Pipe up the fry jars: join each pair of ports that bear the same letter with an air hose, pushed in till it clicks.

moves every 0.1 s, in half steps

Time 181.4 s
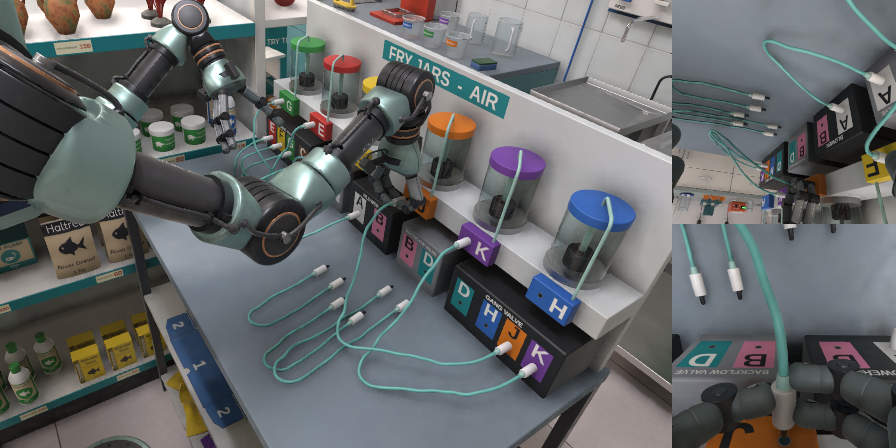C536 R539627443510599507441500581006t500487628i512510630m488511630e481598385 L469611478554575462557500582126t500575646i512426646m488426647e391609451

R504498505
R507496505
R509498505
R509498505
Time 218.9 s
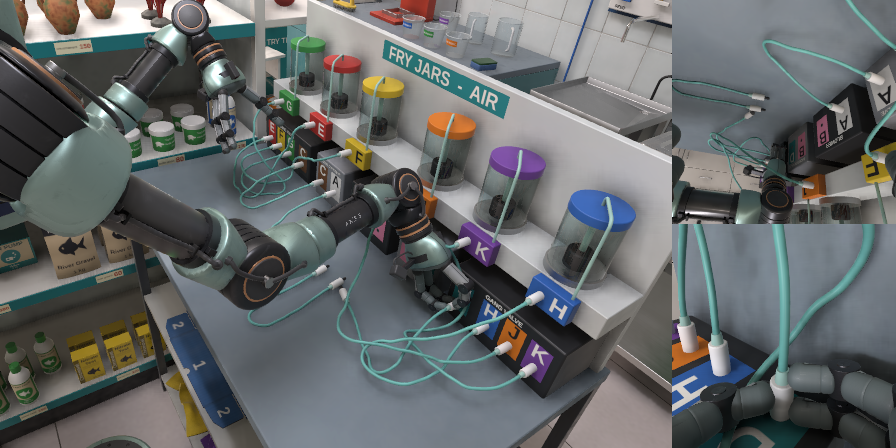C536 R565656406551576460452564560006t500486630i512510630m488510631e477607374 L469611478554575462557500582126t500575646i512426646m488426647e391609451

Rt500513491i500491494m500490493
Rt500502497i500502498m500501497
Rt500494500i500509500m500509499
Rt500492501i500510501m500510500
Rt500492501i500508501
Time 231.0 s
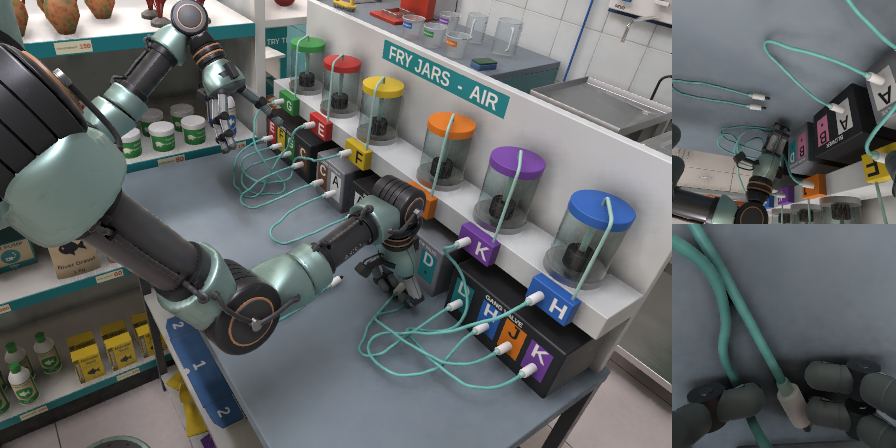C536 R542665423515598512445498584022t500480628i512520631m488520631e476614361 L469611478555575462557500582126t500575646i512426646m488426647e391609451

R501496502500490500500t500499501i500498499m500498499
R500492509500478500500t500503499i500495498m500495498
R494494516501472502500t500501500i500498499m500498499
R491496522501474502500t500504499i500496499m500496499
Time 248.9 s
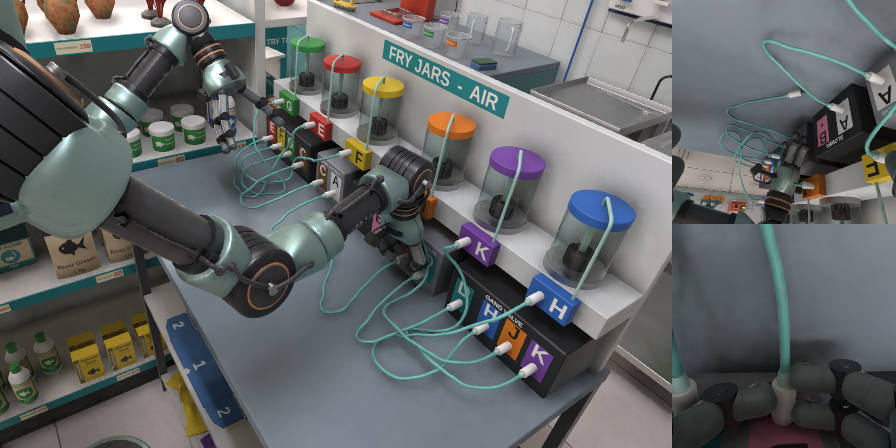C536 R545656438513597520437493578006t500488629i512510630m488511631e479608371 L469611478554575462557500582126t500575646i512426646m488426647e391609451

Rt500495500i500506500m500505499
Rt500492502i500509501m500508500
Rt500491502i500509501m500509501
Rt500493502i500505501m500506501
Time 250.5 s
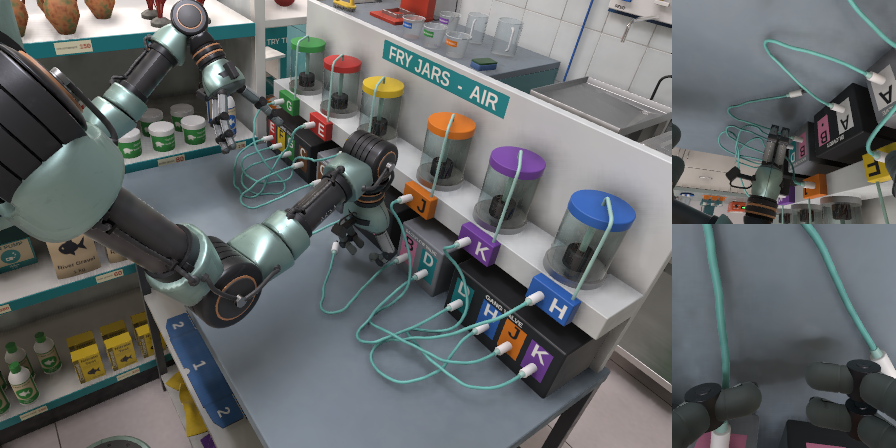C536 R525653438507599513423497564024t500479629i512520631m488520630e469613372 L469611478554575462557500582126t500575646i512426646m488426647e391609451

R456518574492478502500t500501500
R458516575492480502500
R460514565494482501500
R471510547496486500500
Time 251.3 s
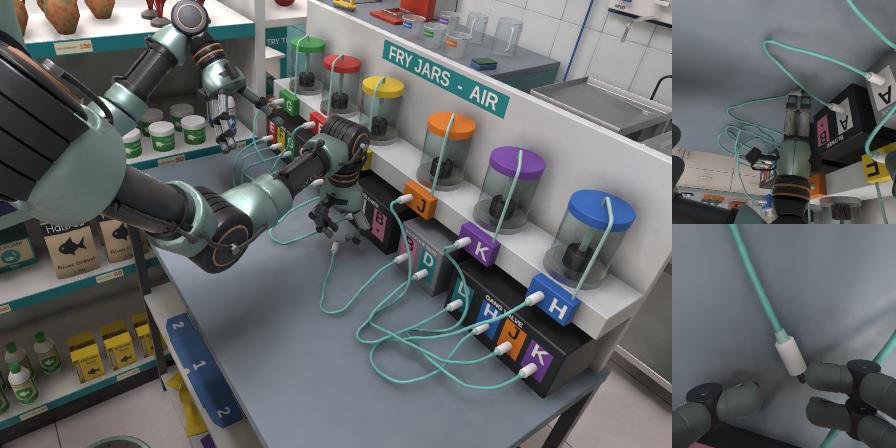C536 R515657456505600507414500551023t500479630i512520631m488520630e463606389 L469611478554575462557500582126t500575646i512426646m488426647e391609451

hold
R496498495501490502500
R495498494501482502500
R494498492500476500500
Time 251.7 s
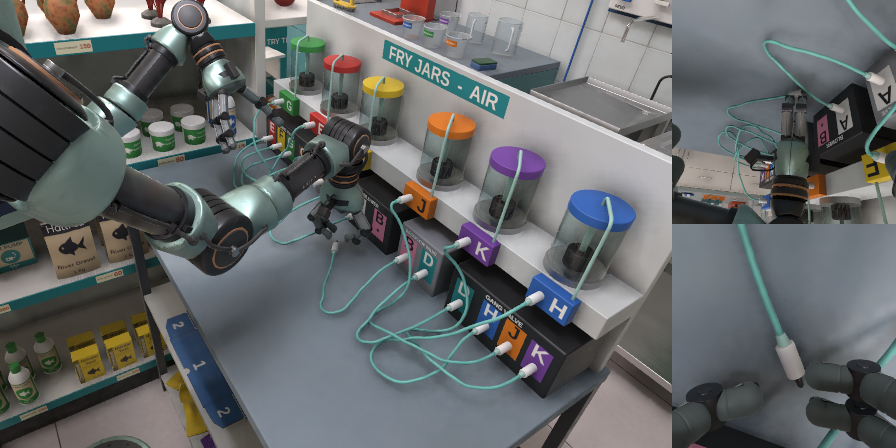C536 R515657455503600508410499543023t500479630i512520631m488520630e464606388 L469611478554575462557500582126t500575646i512426646m488426647e391609451

R494498492500472500500
R492500493501470502500
R492504493501472502500
R494514492501476502500
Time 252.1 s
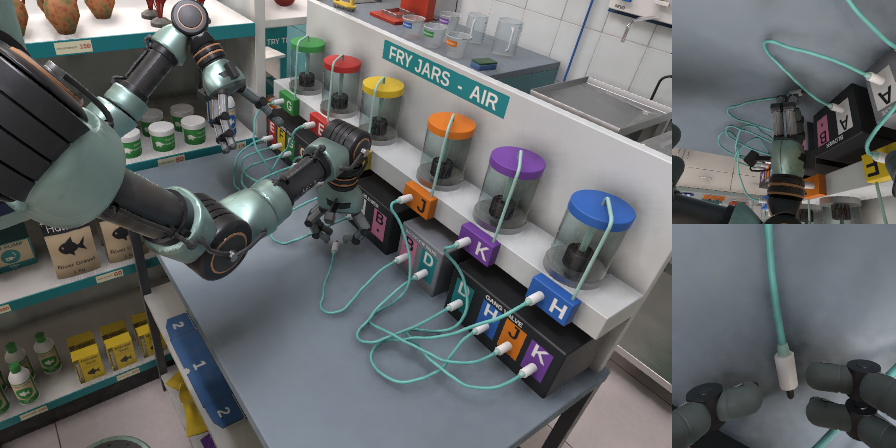C536 R514658454501600509403499523023t500479630i512520631m488520630e463607387 L469611478554575462557500582126t500575646i512426646m488426647e391609451

R495524494501482502500
R496526495500490500500
R496524497
R497518499
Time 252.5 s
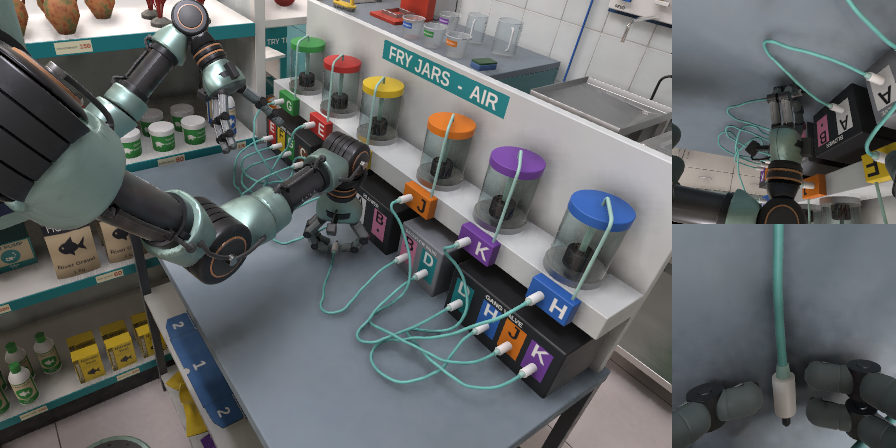C536 R513664453500600509401498516023t500479630i512520631m488520630e463608386 L469611478554575462557500582126t500575646i512426646m488426647e391609451

R499512498
R499504498
hold
hold
Rt500504500i500496500m500496500
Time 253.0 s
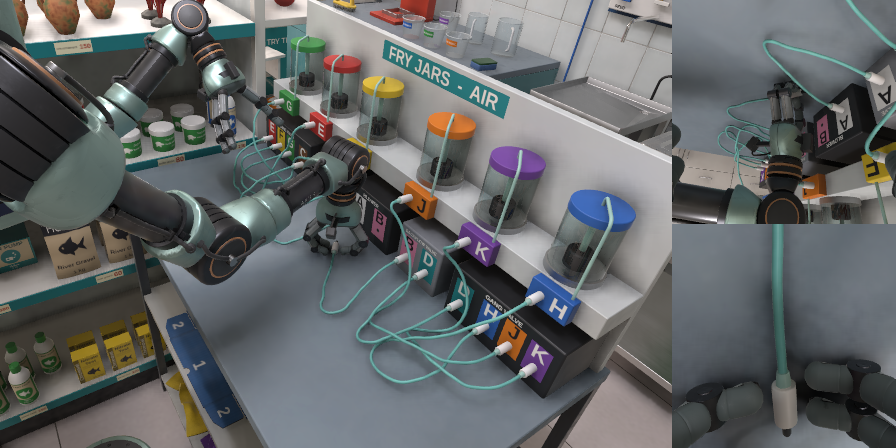C536 R513666453500600509401498517023t500479630i512520631m488520630e463608386 L469611478554575462557500582126t500575646i512426646m488426647e391609451

Rt500505500i500495500m500495500
Ri500495500m500495500
Rt500503500i500495500m500495500
Rt500503500i500495500m500495500
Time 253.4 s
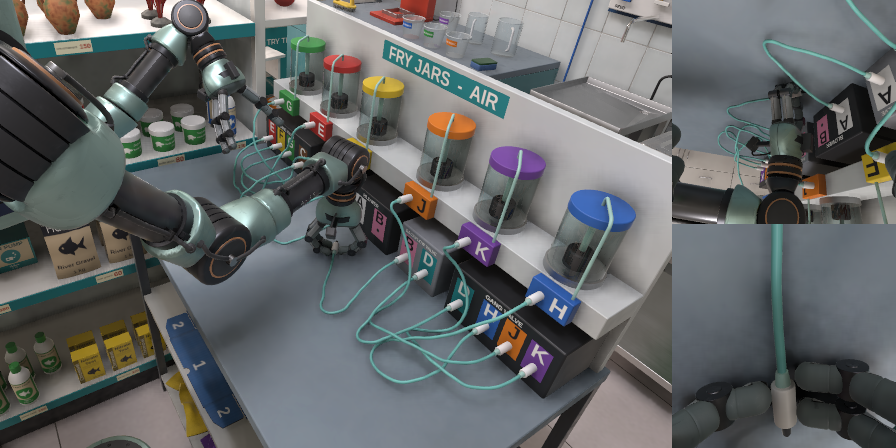C536 R513666453500600509401498517012t500484630i512514631m488514631e463608386 L469611478554575462557500582126t500575646i512426646m488426647e391609451

Rt500503500i500495500m500495500
Rt500498500i500495500m500501500
Rt500500499i500499500m500499500
Rt500507496i500496497m500494497
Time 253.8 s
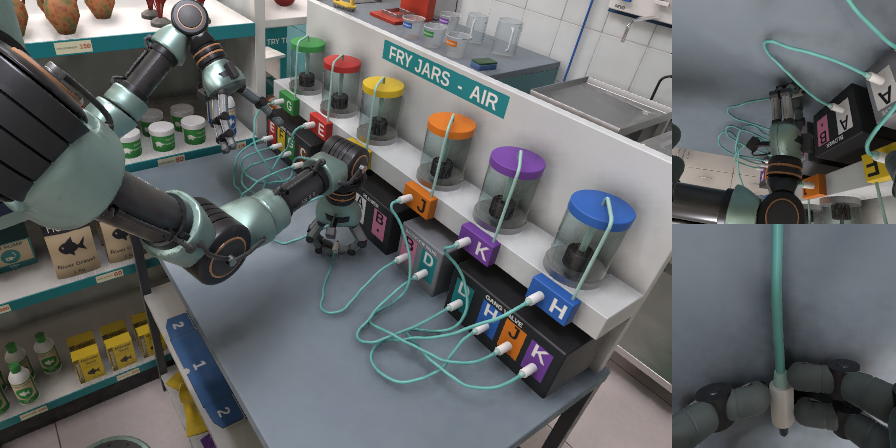C536 R513665453500600509401498517010t500484630i512510631m488512631e463608386 L469611478554575462557500582126t500575646i512426646m488426647e391609451

Rt500513492i500492494m500489494
R500496500
R502484499500504500500t500512493i500491495m500490495
R505472497500512500500i500490495
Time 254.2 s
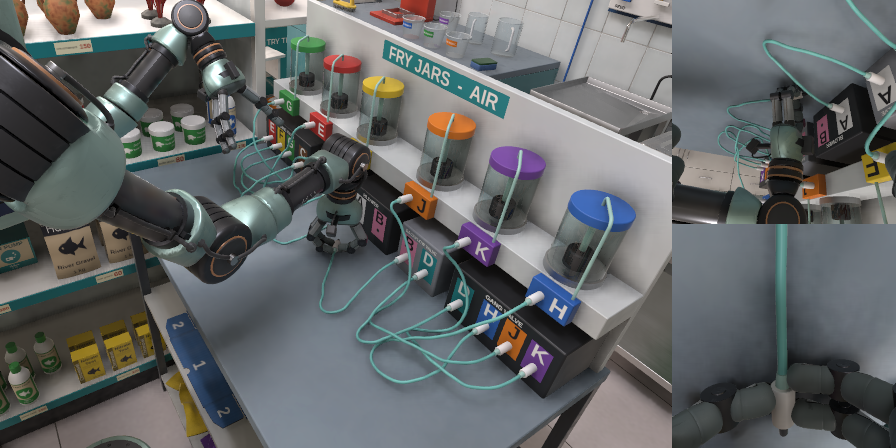C536 R513664454500600509402498519006t500487628i512510630m488511630e463608386 L469611478554575462557500582126t500575646i512426646m488426647e391609451

R510470497500522500500t500512493m500489494
R514476498500530500500
R516484497499534498500t500513492i500489494m500488494
R519488498499534498500
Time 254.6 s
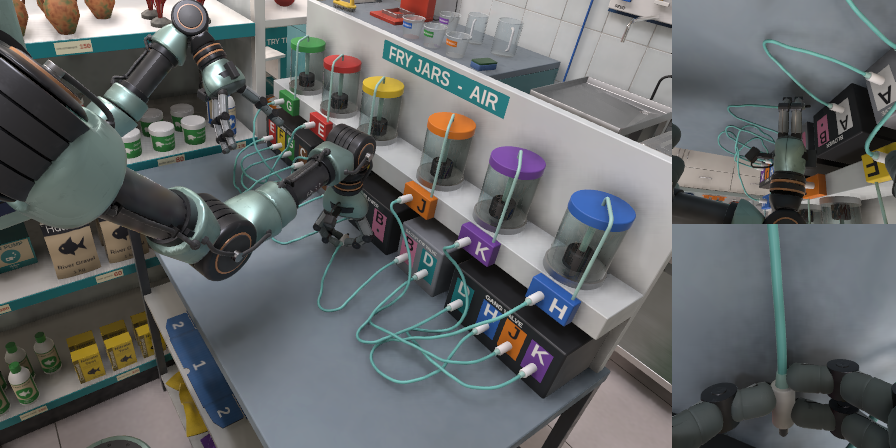C536 R517660453502600508409499541006t500487629i512509630m488511630e465607387 L469611478554575462557500582126t500575646i512426646m488426647e391609451

R517488499500534500500t500514492
R517488499500534500500t500514491i500488493m500487493
R517492499499534498500
R519492498499534498500t500515491
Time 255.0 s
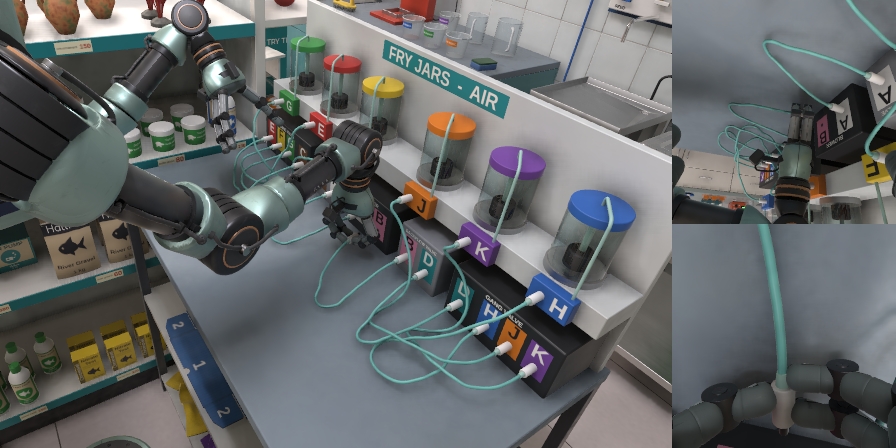C536 R521658453505600507422499563005t500487629i512509630m488511630e467605387 L469611478554575462557500582126t500575646i512426646m488426647e391609451

R521490499499534498500i500487493
R522490500500532500500
R522492505502526499500t500516490m500485492
R519494507502516499500t500516489i500486491
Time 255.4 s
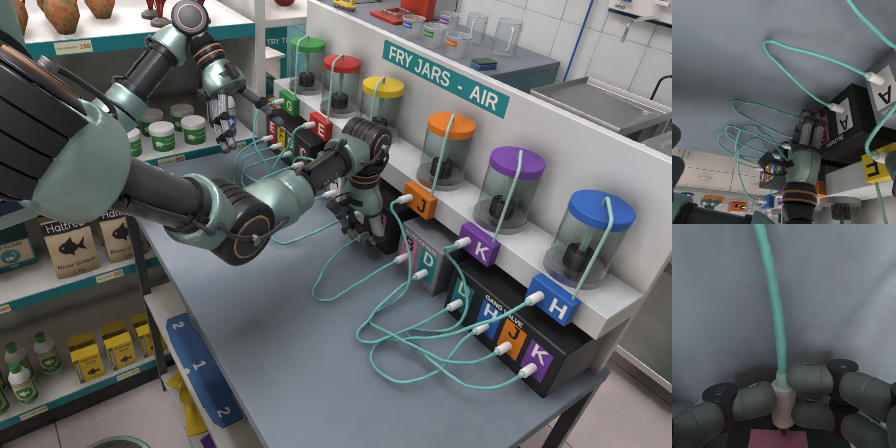C536 R526657454507600506437500578005t500488629i512509630m488511631e471602389 L469611478554575462557500582126t500575646i512426646m488426647e391609451

R511496504499508498500m500485491
Rt500517489
hold
hold
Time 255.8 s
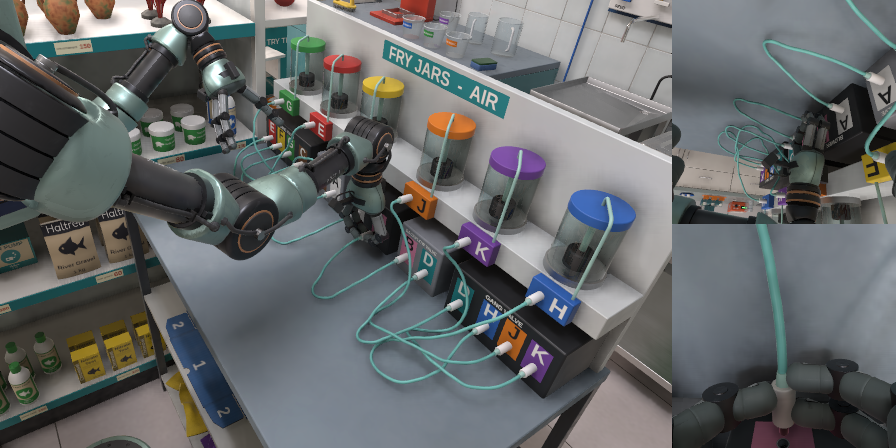C536 R527656455507600505439500579005t500488629i512509630m488511631e472600390 L469611478554575462557500582126t500575646i512426646m488426647e391609451

R500496500504504498500
R501494502506506495500
R504496503
R504498503
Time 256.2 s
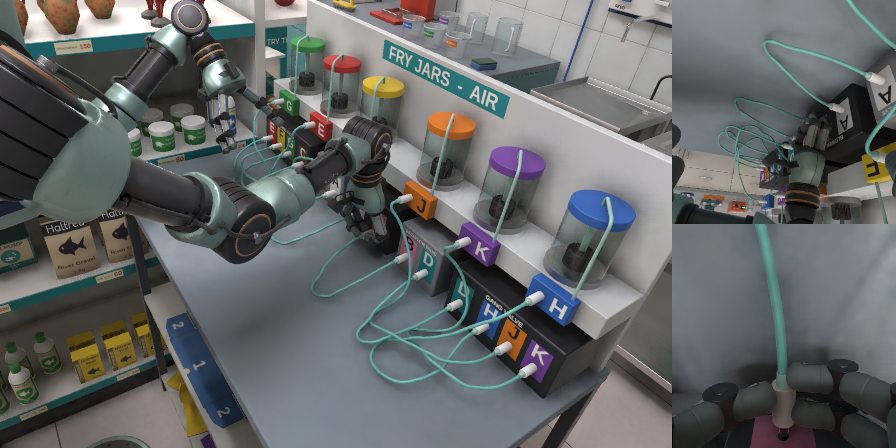C536 R528656455510599508441500581005t500488629i512509630m488511631e471601389 L469611478554575462557500582126t500575646i512426646m488426647e391609451

R506496504
R509498505
R510496506
R513494509
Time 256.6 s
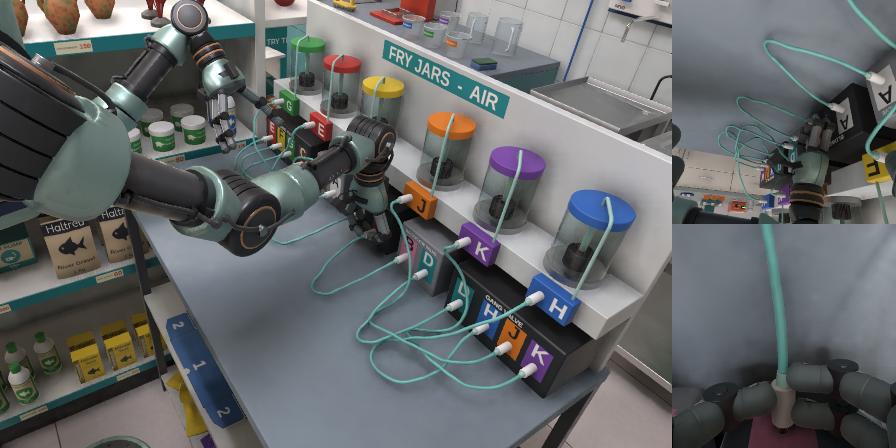C536 R530656456509599507441500581005t500488629i512509630m488511631e473599390 L469611478555575462557500582126t500575646i512426646m488426647e391609451

R517492512
R519492513
R525490515
R527490516
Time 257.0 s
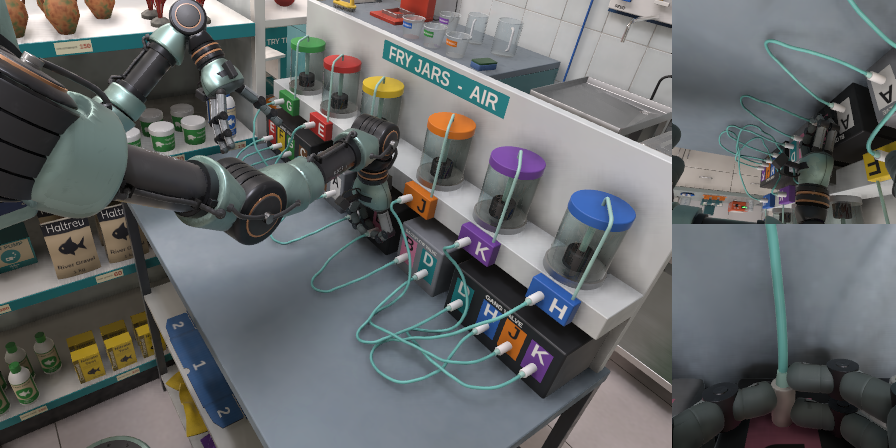C536 R531656457509599507441500581005t500488629i512509631m488511631e476595392 L468611478555575462557500582126t500575646i512426646m488426647e391609451

R522492514
hold
hold
R509494505
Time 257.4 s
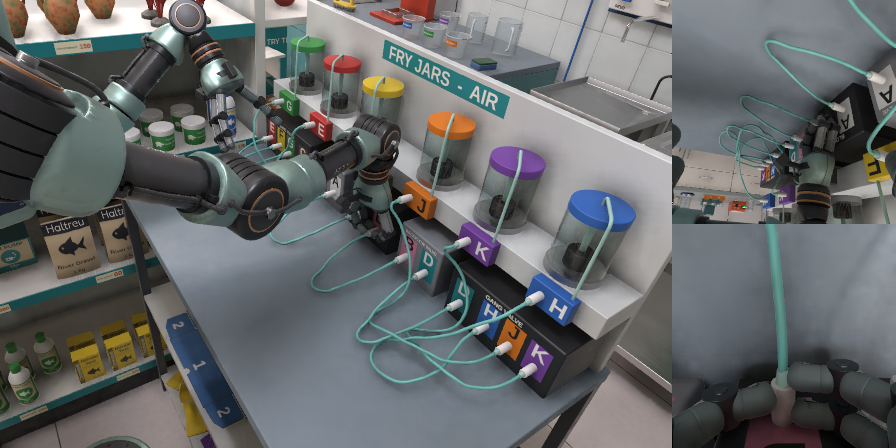C536 R531656457509599507441500581005t500488629i512510631m488511631e477593393 L468611478555575462557500582126t500575646i512426646m488426647e391609451

R499494498
R496496497
R494496496
hold
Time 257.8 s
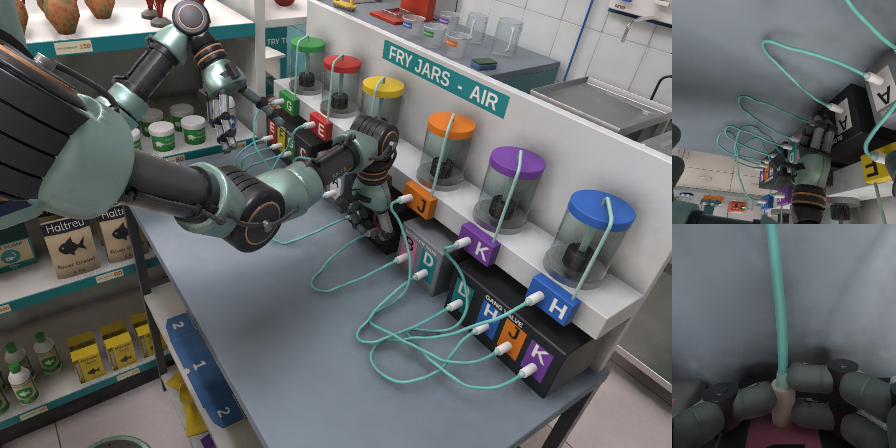C536 R531656457510599508441500581005t500488629i512509630m488511631e474597391 L469611478554575462557500582126t500575646i512426646m488426647e391609451

hold
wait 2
Rt500514491i500489494m500488493
Rt500500501i500503502m500502502
Rt500483506i500522507m500520507
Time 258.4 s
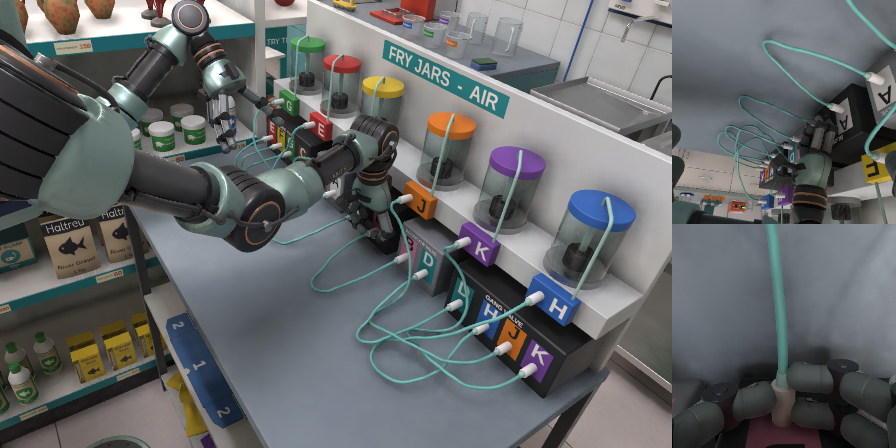C536 R531656457510599508441500581006t500487630i512510631m488511631e474597391 L469611478554575462557500582126t500575646i512426646m488426647e391609451

Rt500475507i500527507m500527507
Rt500475505i500524505m500524505
Rt500487502m500512502
R498486496t500496500m500504500
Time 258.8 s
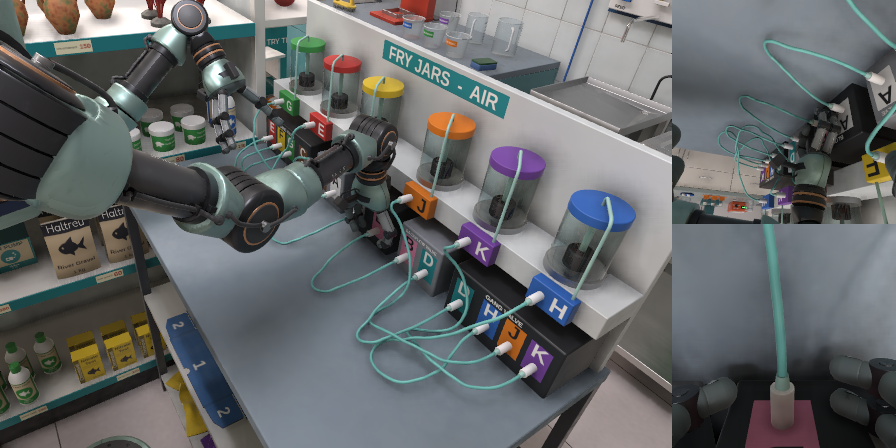C536 R531656457510599508441500581058t500461637i512537638m488537639e474598391 L469611478554575462557500582126t500575646i512426646m488426647e391609451

R496468495i500501500
R487446491503500496500t500501500
R477424484504500494500t500500501
R471414481505500491500t500499501
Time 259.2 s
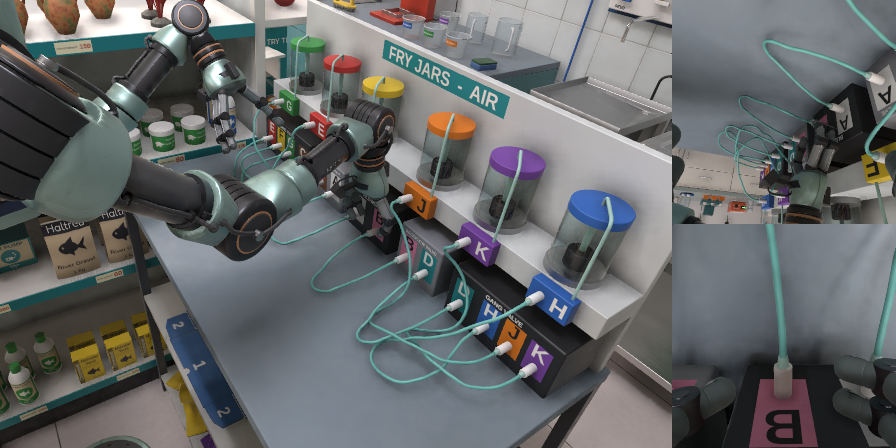C536 R529645456512599509441500581059t500462637i512538638m488538639e471601390 L469611478554575462557500582126t500575646i512426646m488426647e391609451

R468410480506500490500
R466412476507500488500
R467414467509498487500
R463424456514494487500
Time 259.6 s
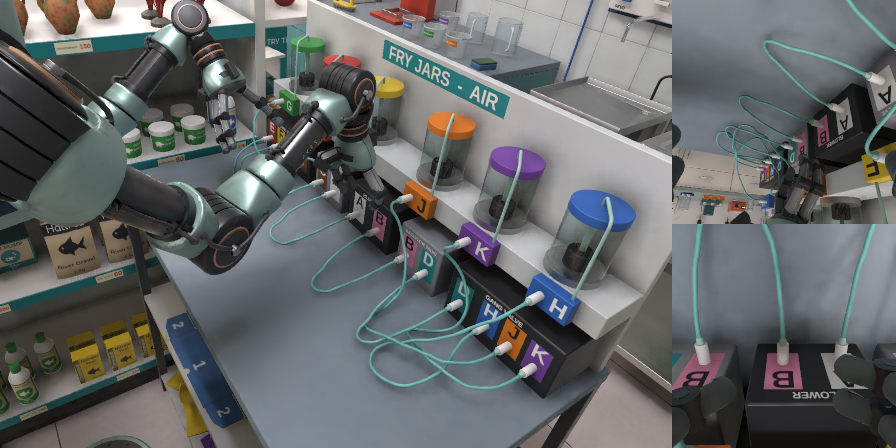C536 R522627451521597516440500580060t500461638i512538638m488538639e463606388 L469611478554575462557500582126t500575646i512426646m488426647e391609451

R462434443519490489500
R463448431523486487500
R462462421522482485500
R466476425514482482500
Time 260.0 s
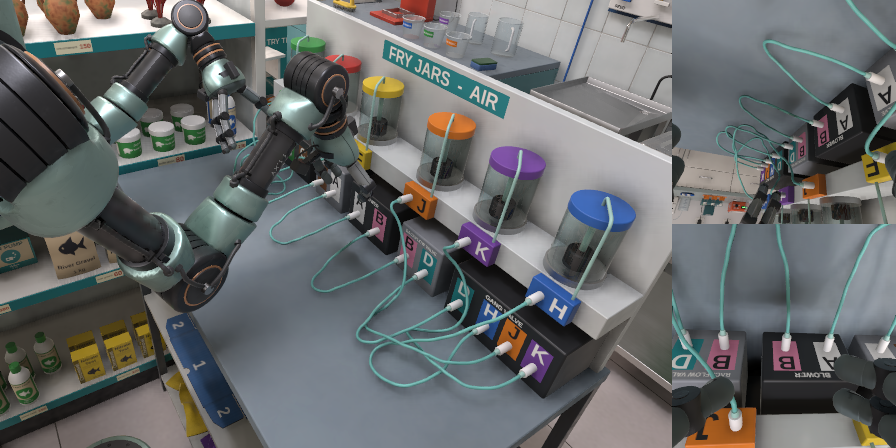C536 R514615437528590533432494573060t500461638i512538638m488538639e455616377 L469611478554575462557500582126t500575646i512426646m488426647e391609451

R474486441505484482500
R483492464498490487500
R493496486497496495500
hold
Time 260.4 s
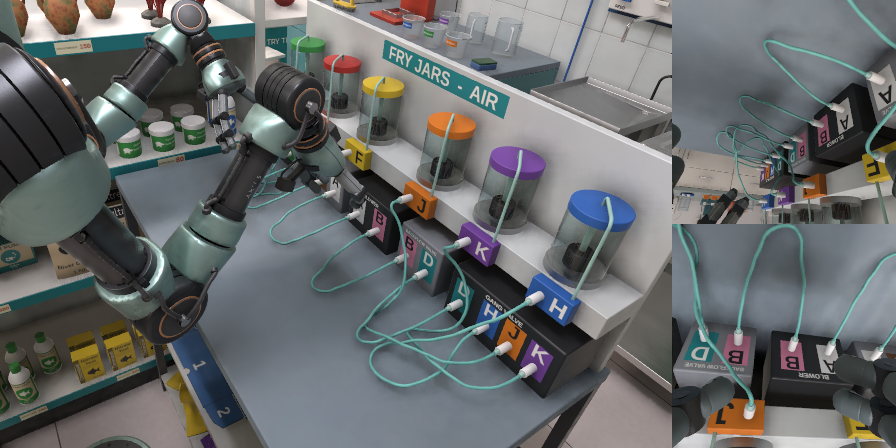C536 R510613428534586537426500568060t500461638i512538638m488538639e450620370 L469611478554575462557500582126t500575646i512426646m488426647e391609451

hold
hold
hold
hold
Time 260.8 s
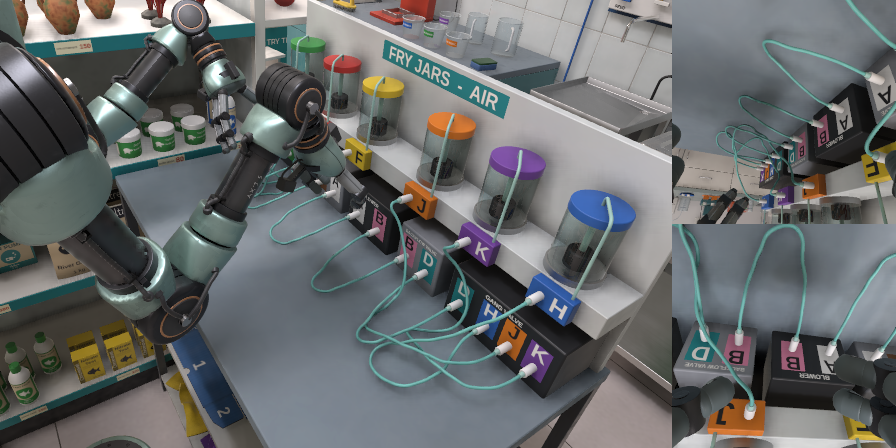C536 R510613428534587537426500568060t500461638i512538638m488538639e450620370 L469611478554575462557500582126t500575646i512426646m488426647e391609451

hold
hold
hold
hold
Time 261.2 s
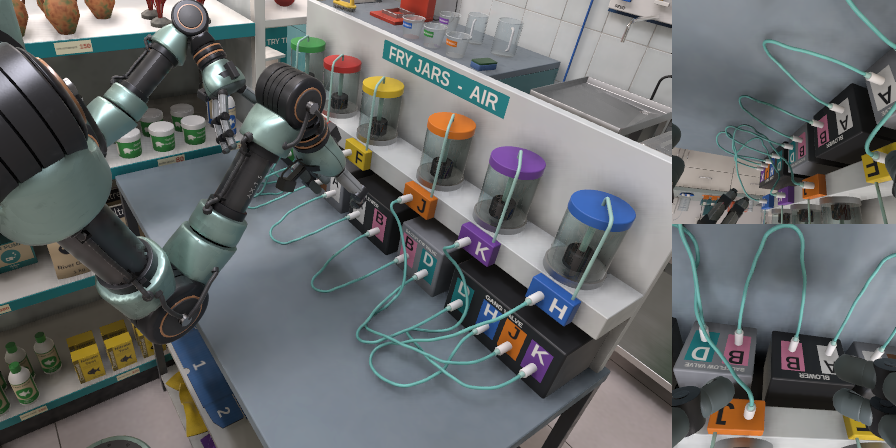C536 R510613428534587537426500568060t500461638i512538638m488538639e450620370 L469611478554575462557500582126t500575646i512426646m488426647e391609451

hold
hold
hold
hold
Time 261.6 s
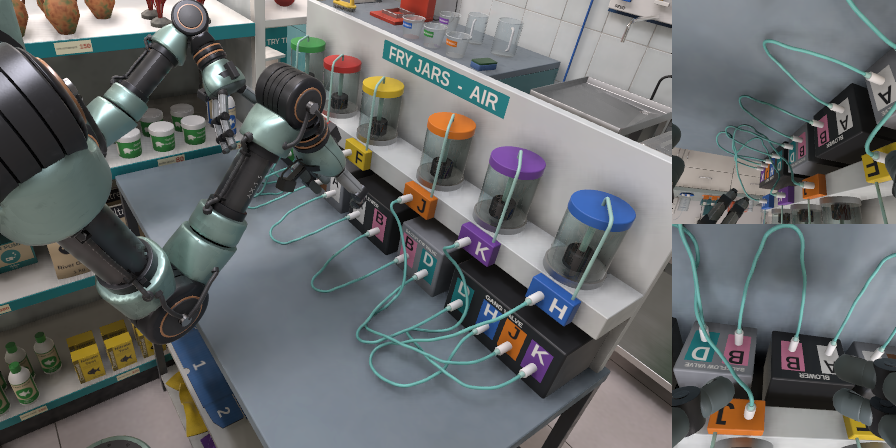C536 R510613428534587537426500568060t500461638i512538638m488538639e450620370 L469611478554575462557500582126t500575646i512426646m488426647e391609451

done
